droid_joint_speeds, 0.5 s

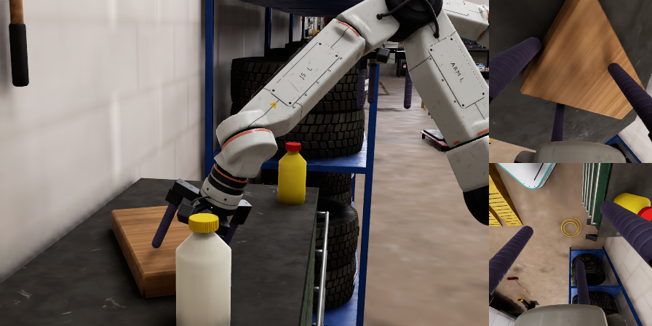R joints 132 8 85 75 85 127 -155, 507 87 265, 0 0 -100, 0 100 0, 116. L joints 153 8 -69 114 72 -46 -150, 370 708 38, 34 25 -91, 73 54 42, 116. Torso joints 688. Camera -510 1244 442, 78 -58 -22, -59 -81 2

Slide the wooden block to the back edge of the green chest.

[0.00, 0.00, 0.00, 0.01, 0.00, 0.00, 0.00, 0.00, -0.12, 0.22, 0.11, -0.43, -0.08, -0.18, 0.05, 0.00, 0.000]
